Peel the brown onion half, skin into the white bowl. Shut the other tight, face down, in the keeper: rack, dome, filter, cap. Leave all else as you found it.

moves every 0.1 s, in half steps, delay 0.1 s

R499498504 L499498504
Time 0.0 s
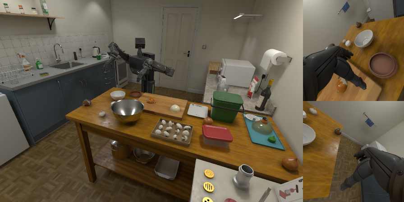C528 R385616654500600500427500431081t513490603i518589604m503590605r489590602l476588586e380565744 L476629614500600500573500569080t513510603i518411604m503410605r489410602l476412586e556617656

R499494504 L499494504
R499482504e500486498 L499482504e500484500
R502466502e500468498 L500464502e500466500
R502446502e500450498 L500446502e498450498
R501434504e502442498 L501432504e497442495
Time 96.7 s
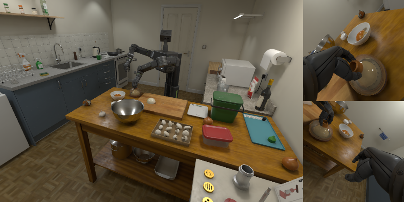C528 R432628687500600499454499411025t513513605i512565605m505536562r491534555l482532550e445572783 L460651620499600499552501585035t512484604i518437605m503437606r489441602l477439592e527576597

L500498500500504500500t504467488i499520494m501512496r500503500l500503500
L500498500500508500500e500490502
L500500500500524500500e511486496
L502500500500542500500
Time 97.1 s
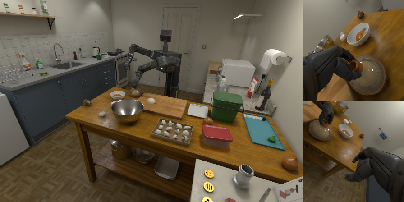C528 R432628687500600499454499411025t513513605i512565605m505536562r491534555l482532550e445572783 L460652621499600499555501584034t513484604i517437605m503437605r489443602l477442592e527576597

L502500502500564500500
L502500502500580502500e557490470
L505500503500592502500
L505500503502596502500e563502471
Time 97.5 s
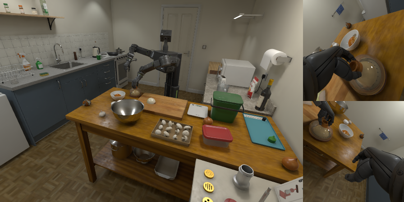C528 R432628687500600499454499411025t513513605i512565605m505536562r491534555l482532550e445573783 L460652621499600499581501559034t513484604i517438605m503437605r489444602l477442592e533574594

L505502503502598500500e561516471
L505502503502598500500e556520474
L507502503500600500500t502467488i500520495e541524481
L507502505500600502500e524520489
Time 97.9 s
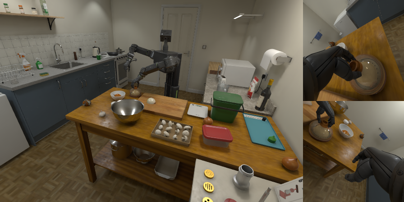C528 R432628687500600499454499411025t513513605i512565605m505536562r491534555l482532550e445573783 L461652621500600500600500500033t513483604i518437605m502436605r489444602l477442592e545576589

L505502503500598502500t502468488m501513497r501505499e520540488
L505502503502598502500
L505502503502598502500
L507502503504600501500t504468488r500502499
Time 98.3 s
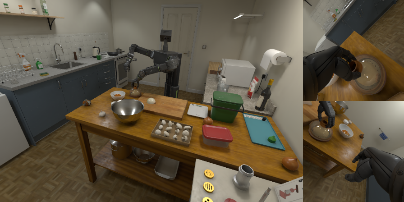C528 R432628687500600499453499411025t513513605i512565605m505536562r491534555l482532550e445572783 L461652621500600500585500447033t512483604i519438605m502437605r490445602l477442592e547583587

L507502503504596501500
L507502503504592499500
L507502505502578500500
L507502505502562500500t504467488r500504499e457518517
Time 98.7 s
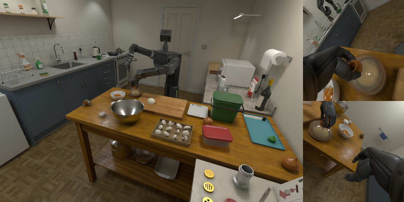C528 R432628687500600499454499411025t513513605i512565605m505536562r491534555l482532550e445572783 L462652620500600501551501414033t512483604i519438605m502437605r489444602l477442592e544591588

L507502505502540500500
hold
L505502505500508498500t505467488r501501500
hold
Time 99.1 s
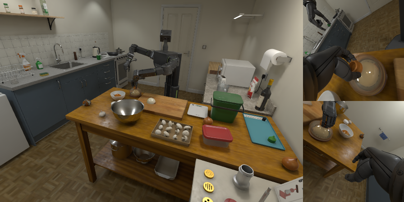C528 R432628687500600499454499411025t513513605i512565605m505536562r491534555l482532550e445573783 L462652620499600502531502405033t511484604i519439605m502437605r489445602l477442592e539593590

hold
Lt505468489i498518495m501512497
Lt502484497i499509499m501506499r500501500
L507500505t499500500i501500500m500500501r499500500
Lt500501500i501499500m500499500r500499500l500499500
Lt500501500i500498500m500498500r500498500l500498500
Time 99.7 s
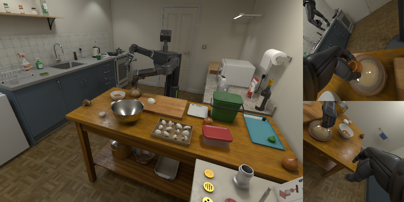C528 R432628687500600499454499411025t513513605i512565605m505536562r491534555l482532550e445573783 L462652620500600501530501405035t511485604i519438606m502437606r489444602l477442592e539593590

L505500503t501501500i500498500m500498500r501497500l500497500
Lt501502500i500497500m500497500r500496500l500496500
Lt502507500i500493500m501493500r501491500l500488500
Lt502505500i499495500m501495500r500485499l500490500
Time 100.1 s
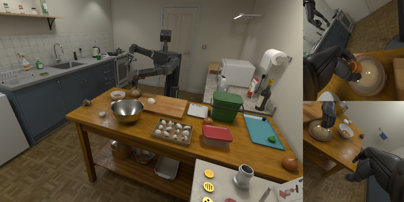C528 R432628687500600499454499411025t513513605i512565605m505536562r491534555l482532550e445573783 L462652621500600501530501405040t511488604i519436606m502434606r489441602l477440592e539593590

Lt501503500m501498499r500490499
Lt500499500r500495500l500497499
L502498502500496500500t500499500
L502498502500490500500r500501500
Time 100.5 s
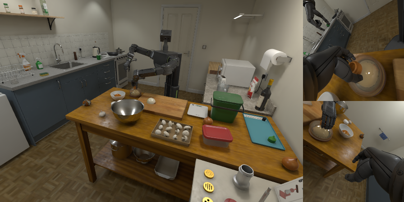C528 R432628687500600499454499411025t513513605i512565605m505536562r491534555l482532550e445573783 L462652621500600502530501405048t512492604i518431606m503430605r489429602l477429592e539593590

L502498502500472500500r500501500
L500498502500448500500
L500498502500418500500e545472482
L498498502498394500500
